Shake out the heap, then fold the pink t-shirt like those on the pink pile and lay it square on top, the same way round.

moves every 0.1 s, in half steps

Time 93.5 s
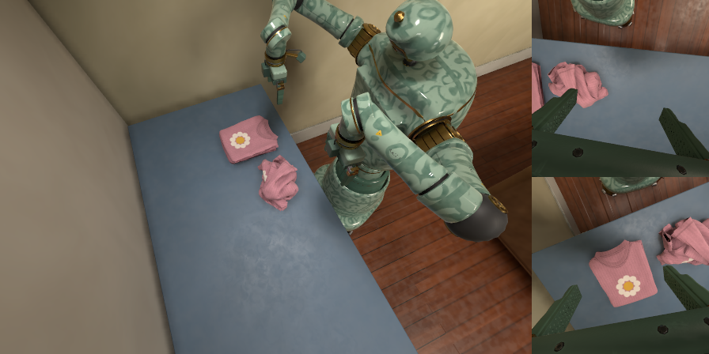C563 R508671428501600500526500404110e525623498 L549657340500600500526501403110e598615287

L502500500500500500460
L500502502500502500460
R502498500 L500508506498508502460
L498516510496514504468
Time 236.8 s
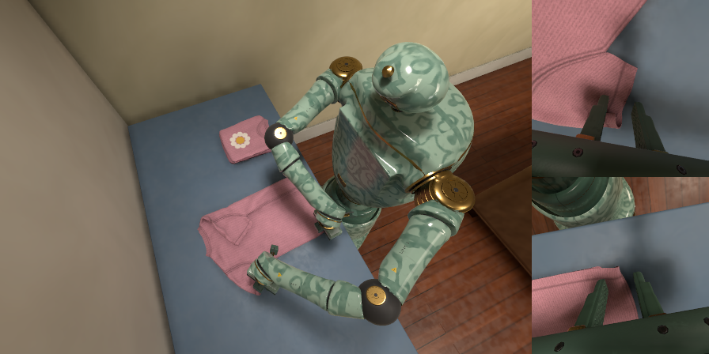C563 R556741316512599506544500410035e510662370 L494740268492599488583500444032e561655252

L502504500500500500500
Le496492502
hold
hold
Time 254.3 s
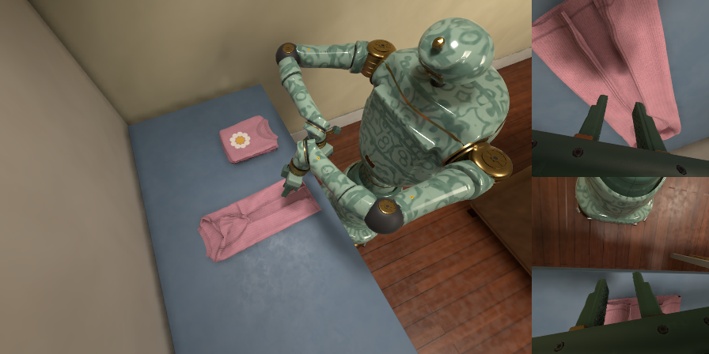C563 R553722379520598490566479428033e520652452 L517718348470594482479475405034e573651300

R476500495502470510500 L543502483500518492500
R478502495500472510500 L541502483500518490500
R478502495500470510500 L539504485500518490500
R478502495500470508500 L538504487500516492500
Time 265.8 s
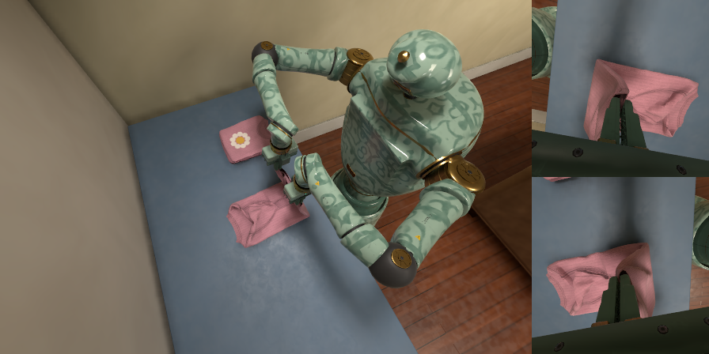C563 R509701362496600498590505544002e500639435 L525700330496600498410495456004e566639269

B520502500
B518502500
B516501500
B513501500
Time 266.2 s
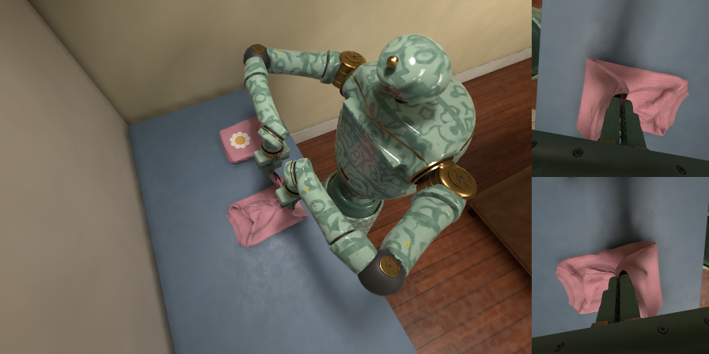C563 R502700359496600498590505544002e493639432 L518700326496600498410495456004e559639266

B509501500
B506500500
hold
hold
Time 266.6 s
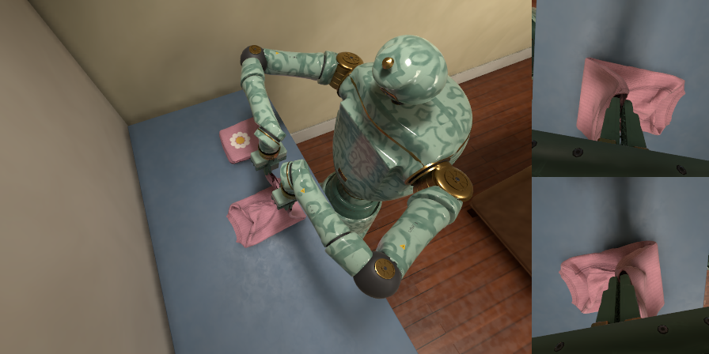C563 R500700358496600498590505544002e490639431 L516700326496600498410495456004e557639265

hold
hold
hold
hold
R494502498 L494502498
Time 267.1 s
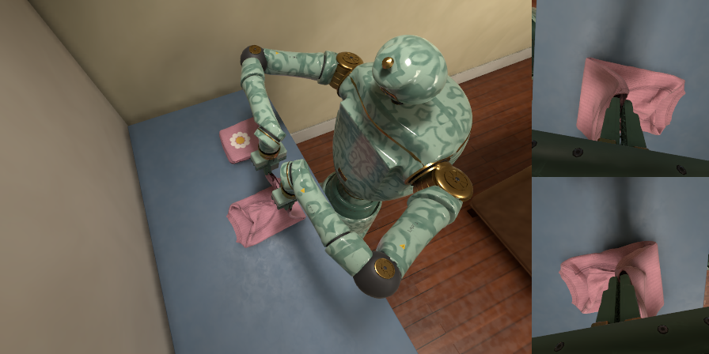C563 R500700358496600498590505544002e490639431 L516700326495600498410495456004e557639265

R486504494 L486504494
R476510487 L478510487
R471512483 L471512483
R465516481 L465516481
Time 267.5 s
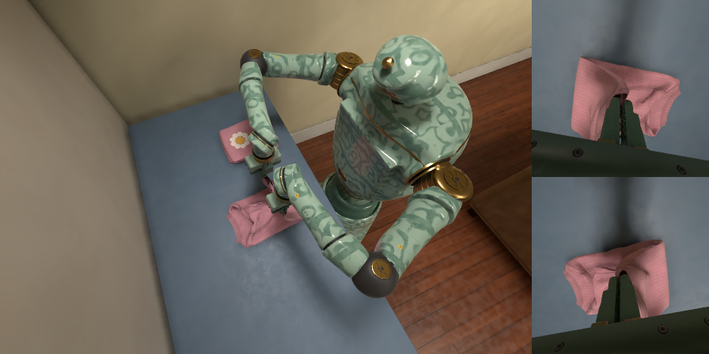C563 R495703355496600498590504544002e490641429 L511702323496600498410495456004e556642265

R463518481 L463518481
R463522481 L463522481
R461520481 L463522481
R463522481 L463522481
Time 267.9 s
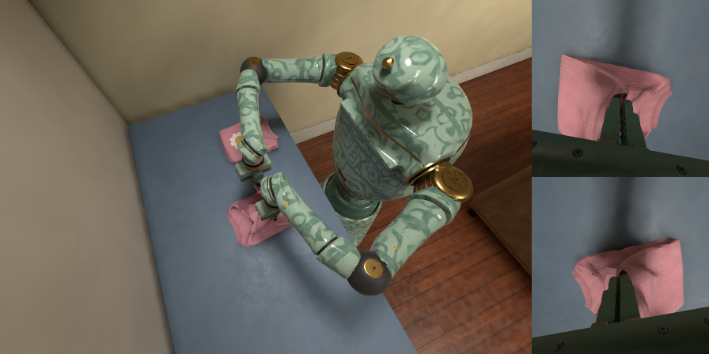C563 R487707351496600498590504544002e490645425 L503707319496600498410495456004e555646266

R465524481 L465524481
R465526483 L465526481
R465526483 L467528483500500500500
R467528483 L467528483
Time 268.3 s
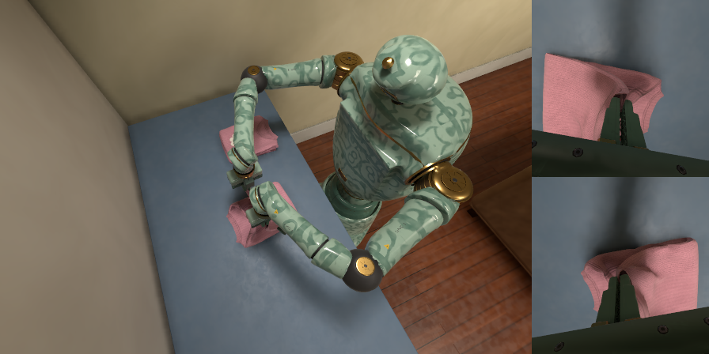C563 R479713347496600498590504544002e490650421 L496713315496600498410496456004e553651268

R467530483 L469530483500500500500
R467532483500500500500 L469532483500500500500
R469532483 L469532483
R470532485 L468532485500500500500
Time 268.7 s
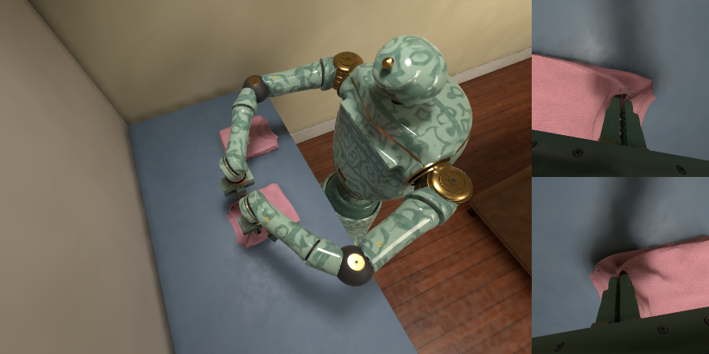C563 R473720343497600499590503544002e491655415 L489719311497600498410496456004e551656271

R470532485500500500500 L470532485500500500500
R468534485500500498500 L470534487502500498500
R470534485 L470536485
R470536485500500498500 L470536485502500498500
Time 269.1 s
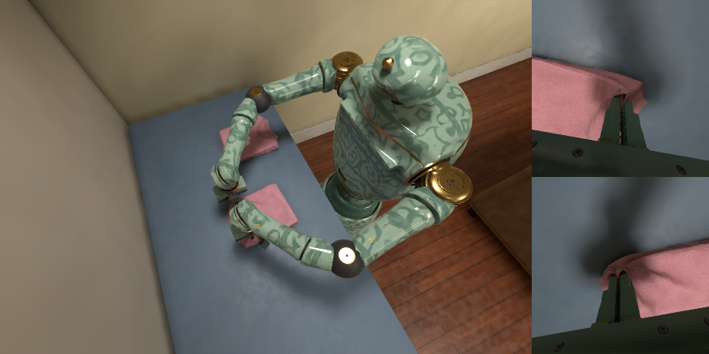C563 R466727340499600499590502544002e493660409 L482727308499600499410499456004e548661276

R472536487502500498500 L474536487500500498500
R480536489502502496500 L480534491502500496500
R486532494502502496500 L486534494502500496500
R490528496502500496500 L490526496502500496500
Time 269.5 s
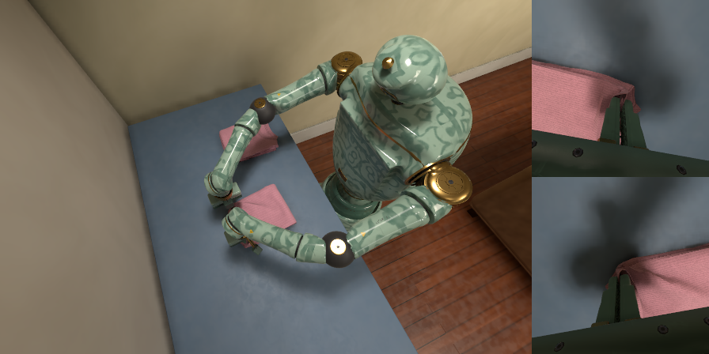C563 R462735338502600501590498544002e497665400 L478734306502600501410503456004e545666283

R494520498 L496520498
R498510498 L498510500
R500502500500500500500
L500498500500500500500
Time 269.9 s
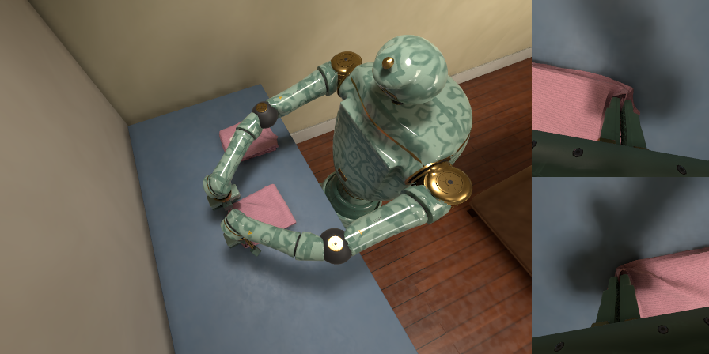C563 R462737338503600501590497544002e498667397 L478736306503600502410503456004e545668285

hold
hold
R500498500500500502520 L498498500498500502518
R496498498 L494498498498500504500
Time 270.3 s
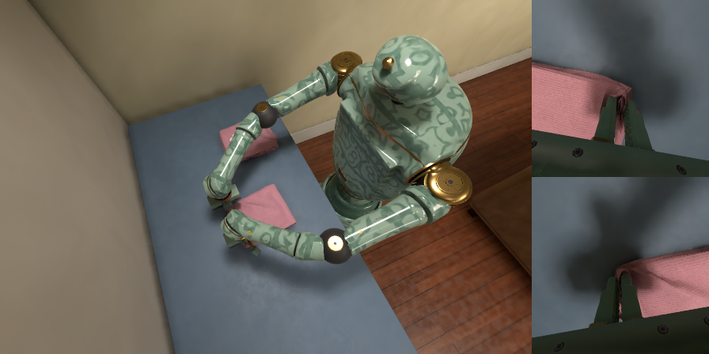C563 R461737338502600501590497544019e498667397 L477736306502600501410502456022e545668285

R490498496498500506500 L490500496498500506500
R488500494496500508500 L486500494496500508500
R484498493496500512500 L484498491494500510500
R480496491494500512500 L480494491494500512500
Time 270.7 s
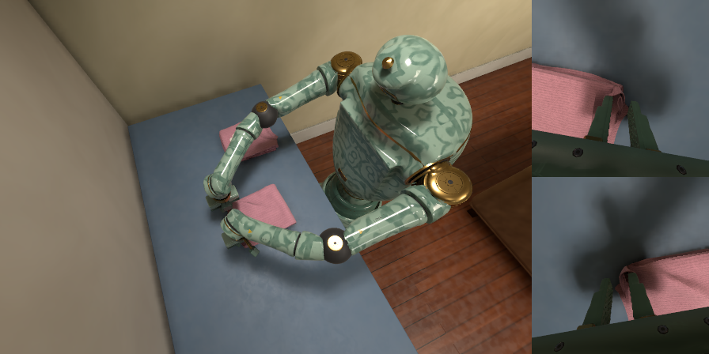C563 R458737336496600499590504544022e498667397 L474736304497600498410496456022e545668285

R480488489494500512500 L480488489496500512500
R482482491496500510525 L482482491496500510526
R492470496498500504500 L494470498498500504500
R504462502500500498500 L504462502500500498500
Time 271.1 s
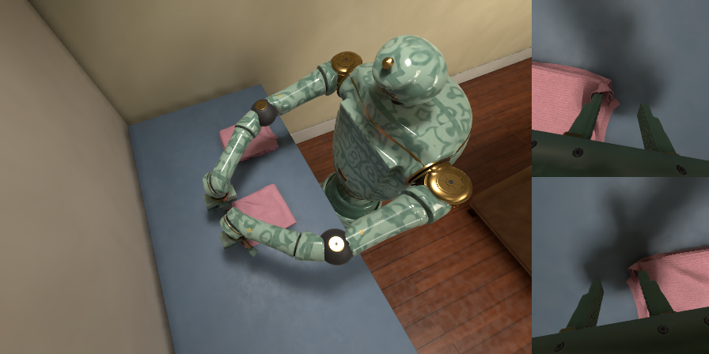C563 R456733335492600496589509544047e497665398 L471732303492600496411491456048e545666284

R518460509504500492500 L516462507504500494500
R526468513506500488500 L526468511506500490500
R530482513506500486500 L530482513506500486500
R528492513506500488500 L528492513506500486500
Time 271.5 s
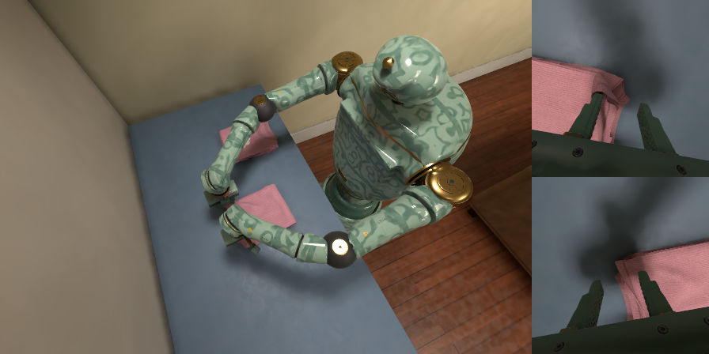C563 R460727337499600500590501544047e496662400 L476727305499600500410499456048e545663282

R518498509504500492500 L518498511
hold
L502500500500500498500
hold
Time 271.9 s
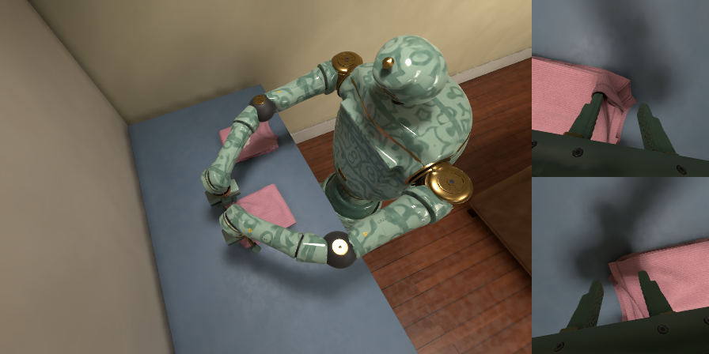C563 R462727338502600501590498544047e496662400 L478727306502600501410502456048e545663282

hold
hold
L488504494498500506478
L474510487494498512500
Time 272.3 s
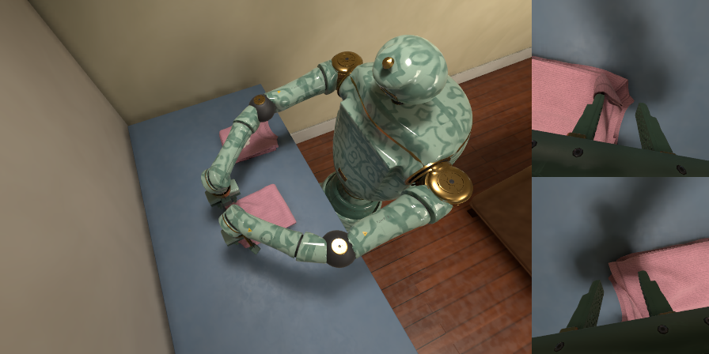C563 R462727338502600501590498544047e496662400 L476727305499600500410499456028e545663282

L466518485491500516500
L464524485489500520500
L465526483489500524500
L465524481489500524500
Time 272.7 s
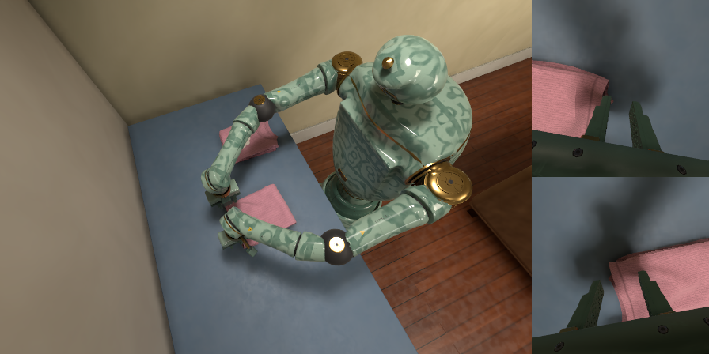C563 R462727338502600501590498544047e496662400 L468732301486599493412484456026e545666284

L469516483489500522500
L472504487491500518500
L486482494e498486494
L504462500502500498522
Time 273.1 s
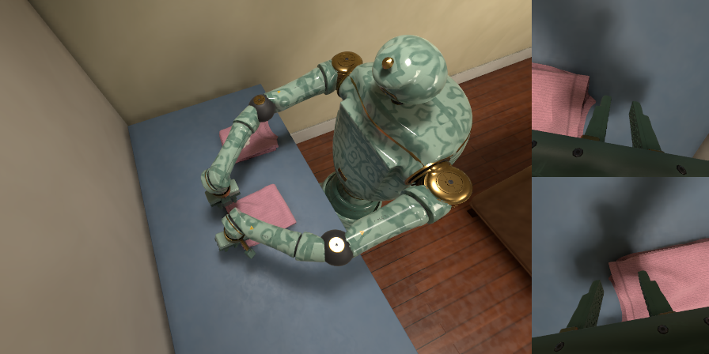C563 R462727338502600501590498544047e496662400 L464732299477597488414474457026e545666284

L528452513509500484500
L547456524513500474500
L559472530515500470500
L559488530513500470500
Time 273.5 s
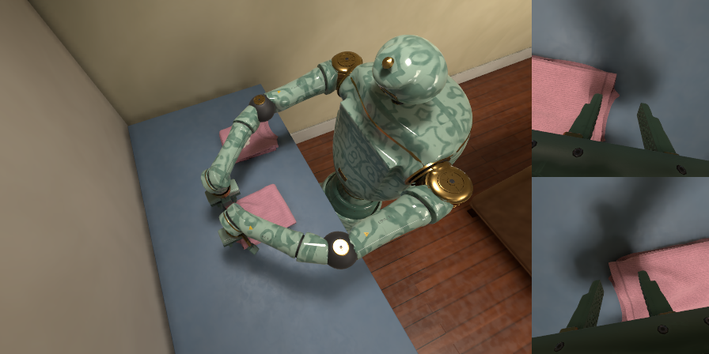C563 R462727338502600501590498544047e496662400 L473724304493600497411493456048e545662281

L539498519509500478500
hold
L506500502
hold
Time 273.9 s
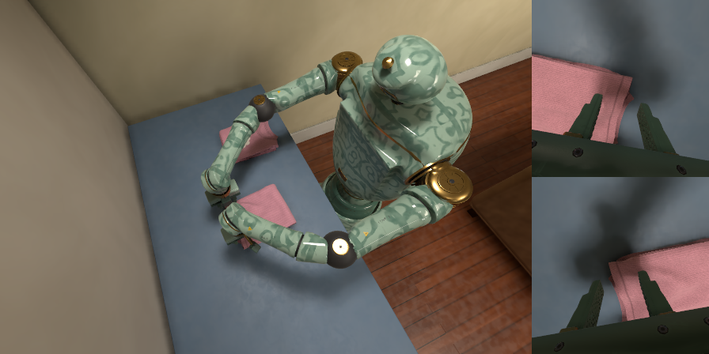C563 R462727338502600501590498544047e496662400 L477725306500600500410500456048e545662282

hold
R502506504 L504510498
R502514506 L508520496502502498500
R502524506500500498500 L512532492502502496500
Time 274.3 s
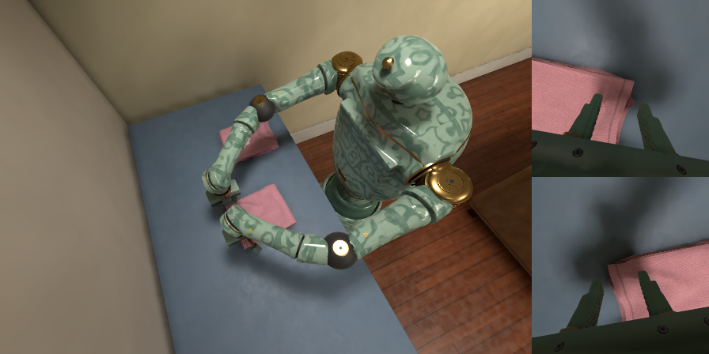C563 R462729339502600501590498544047e496663401 L478727305501600501410501456048e546663281

R500528506 L510536492502500496500
R502534504500500496500 L508542496502500496500
R502536502 L504540500
R502534500502500498500 L502536500502500498500
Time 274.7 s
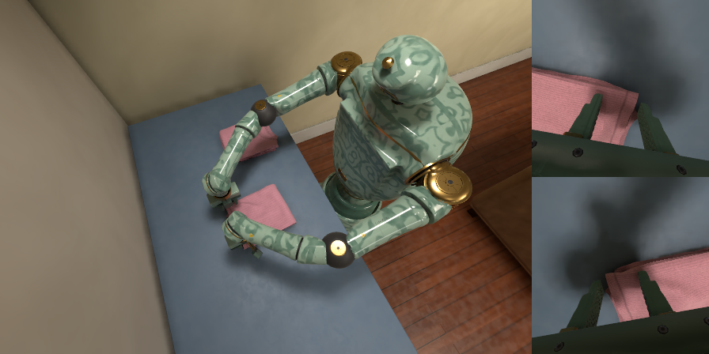C563 R462737339504600501590495544047e497667399 L479736304504600502410504456048e546668282

R502528500 L502526500502500498500
R500516502 L502514502
R500504502500500500500
hold
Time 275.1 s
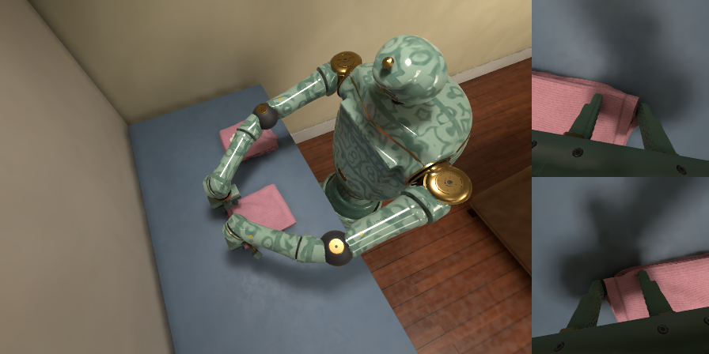C563 R462740340505600502590495544047e499669397 L479739304505600503410505456048e546670284

L502500500
hold
hold
R502504500 L500502500
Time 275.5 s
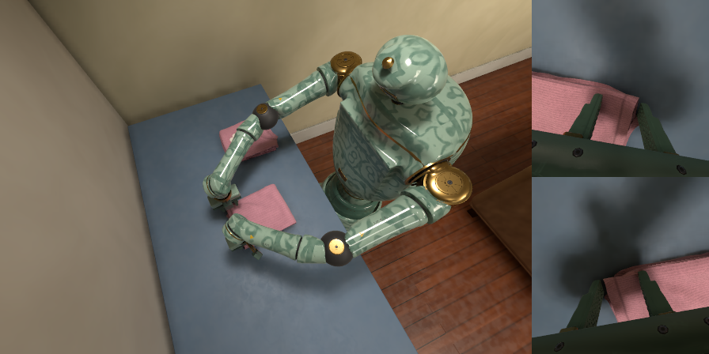C563 R462739340505600502590495544047e499669397 L479739304504600503410505456048e546670284

R502512500 L500512500
R502516500 L502516502
R500512500 L502512500
R500508500 L502510500
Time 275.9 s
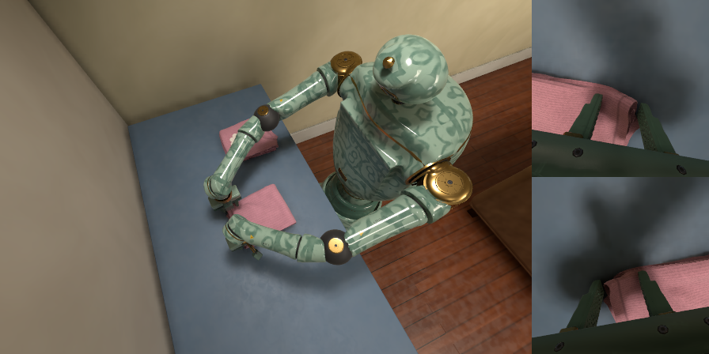C563 R462742340505600502590495544047e500670396 L479741304504600503410505456048e546671285

L502508500
L502506500
hold
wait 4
R502504502500500500495 L500506500498500500495
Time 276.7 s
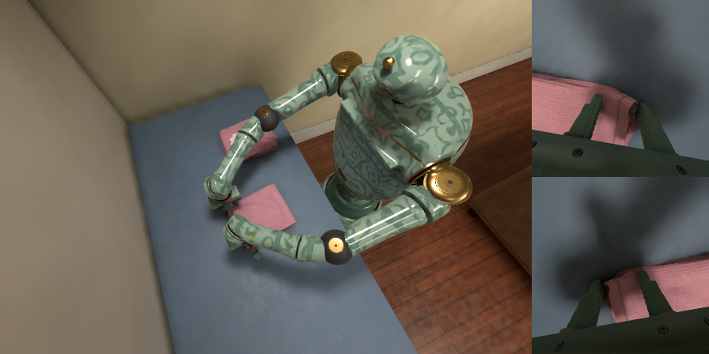C563 R462742340505600502590494544047e500670396 L479741304505600503410505456048e546671285

hold
R500506500 L500506498498500500497
L500506498
hold
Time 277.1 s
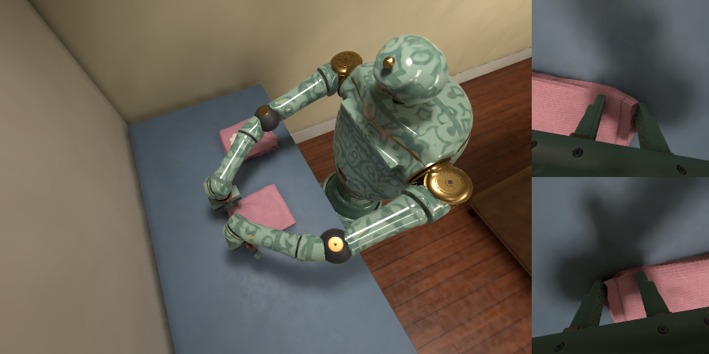C563 R462742340506600502590494544043e500670396 L479741304505600503410506457040e545671285

R498506500500500502497
R498506500500500502496
hold
R498506500500500502497 L500506498500500502496
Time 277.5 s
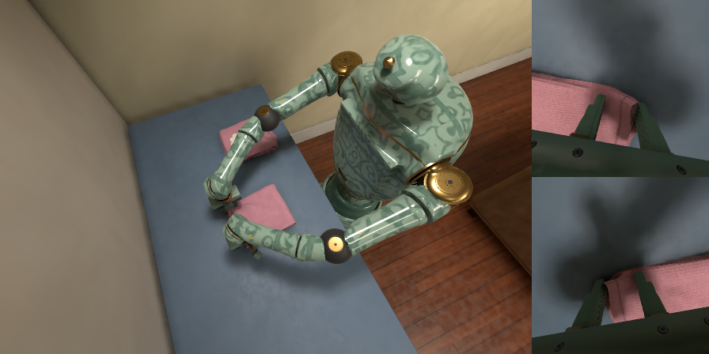C563 R462742340505600502590494544036e500670396 L479741304505600503410506457040e545671285

hold
L500508498
hold
R498508500500500500494 L500506498498500500494
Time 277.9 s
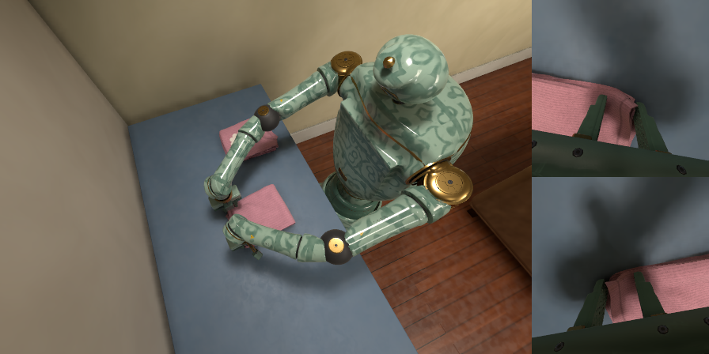C563 R462742340505600502590494544031e500670396 L480741304505600503410506457031e546671285

hold
R500506500500500502497 L498508498500498500497
hold
R498508502500500500496 L498506498498500500496
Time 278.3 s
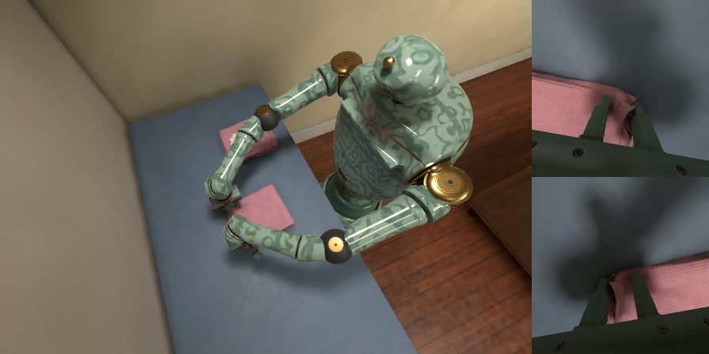C563 R462742340505600502590495544024e500670397 L480741305505600503410506456025e545671285

hold
R498506500 L500508498
hold
R498506500500502502494 L500508498500500502493
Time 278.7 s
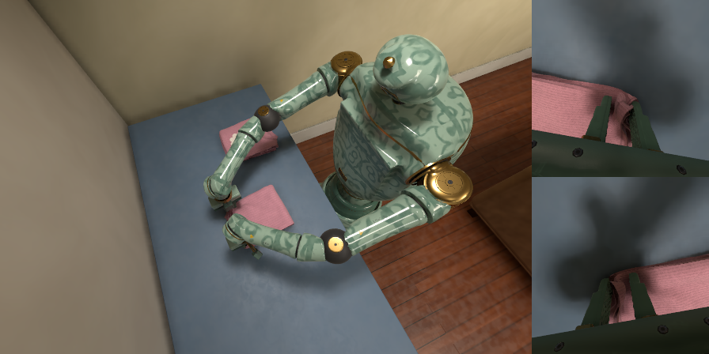C563 R462742340506600502589494544019e500670396 L480740305505600503410506457019e545671285

hold
R498508502500500502497 L498506496
hold
R498506502500500500495 L500508498498500500493
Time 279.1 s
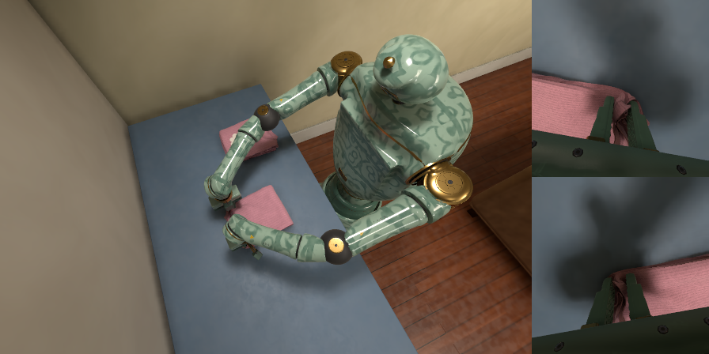C563 R462742340505600502590495544013e499670397 L479740304505600503410505457013e546671285

L500508498
R498508500
hold
R498506502502500502493 L500506498500498500494
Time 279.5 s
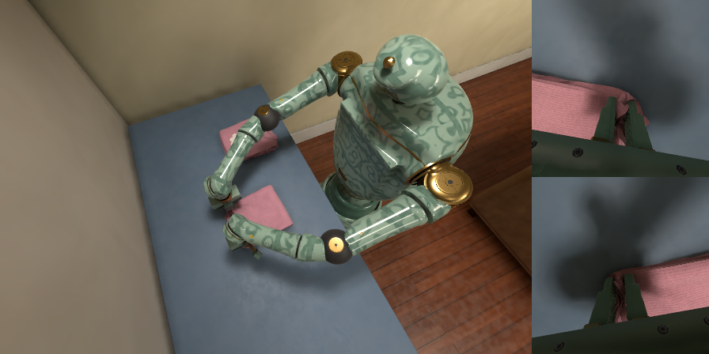C563 R462742339505600502590494544005e500670396 L479740304505600503410505457007e546671285

R498506502502500502493 L500506498500498500494
L500508498
R500508502
hold
R498506502
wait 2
L500506498
R500508502
hold
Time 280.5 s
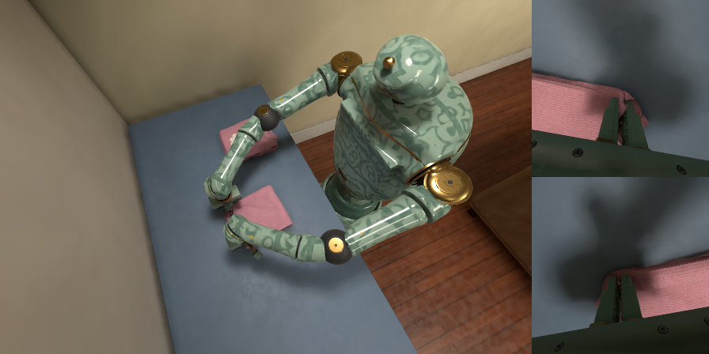C563 R462742339505600502590495544005e500670397 L479740304505600503410505456007e546671285

hold
R498506502
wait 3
L502508498
hold
R500508502
hold
hold
R498506502
hold
hold
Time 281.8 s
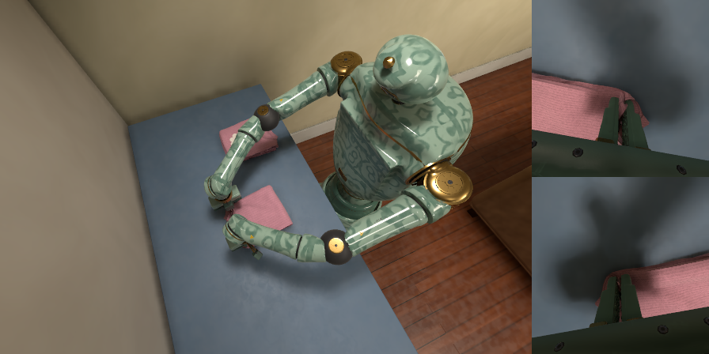C563 R462741339505600502590495544005e500670397 L479740304505600503410505456007e546671285

L500506498
hold
hold
L502508500
hold
R500508502
L500506498
hold
R498506502
L502508498
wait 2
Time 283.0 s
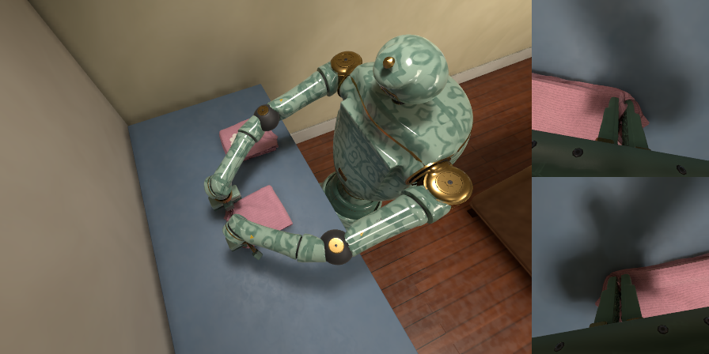C563 R462742339505600502590495544005e500670397 L479740304504600503410505456007e546671285

hold
hold
R500508502
hold
hold
R498506502
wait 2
L500506498
hold
R500508502
hold
L502508500
R498506502
hold
L500506498
